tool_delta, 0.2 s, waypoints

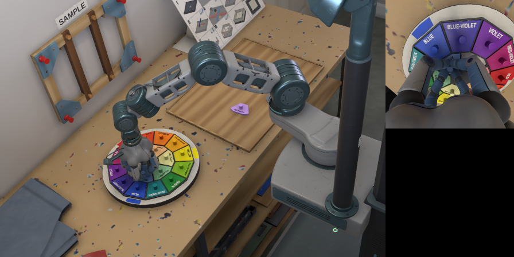R -340 1344 1115, 0 100 0, 13 0 99, 9, tips 0 -13 156, 14 0 156, 0 15 156, -14 0 156. Base. Camera 1388, -9 72 69, 99 13 0

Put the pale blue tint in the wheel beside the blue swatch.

R499500499500500500498t500500501i500500499m500501500r499500500 B500500500
